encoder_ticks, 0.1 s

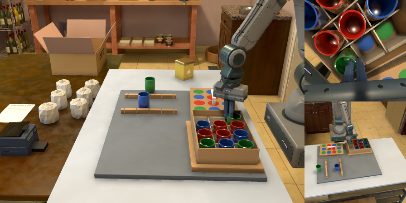R joints 8 10 24 136 -4 37 -41, 373 85 85, -4 2 -100, 86 -50 -4, 4. Torso joints 573. Base. Camera 612 1116 632, 3 -90 -43, -100 -4 0
2140,2160,2317,3590,2006,2471,1576,4,573,0,0,2048

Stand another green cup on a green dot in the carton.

2140,2162,2317,3591,2005,2469,1577,17,573,0,0,2048
